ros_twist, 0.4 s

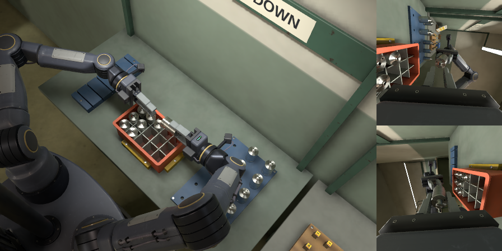R 441 -89 193, 0 99 -13, 0 -13 -99, 35. L 439 12 192, 0 -99 -13, 0 -13 99, 21. Base. Camera 79 -458 1138, 37 32 -87, 69 -72 3

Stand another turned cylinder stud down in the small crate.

right_twist: {linear: {x: -0.009, y: 0.043, z: 0.009}, angular: {x: 0.26, y: 0.00, z: 0.00}}
right_gripper: {position: 0.001}
left_twist: {linear: {x: -0.004, y: 0.004, z: 0.014}, angular: {x: -0.26, y: 0.00, z: 0.00}}
left_gripper: {position: 0.021}
cmd_vel: {linear: {x: 0.000, y: 0.000}, angular: {z: 0.000}}
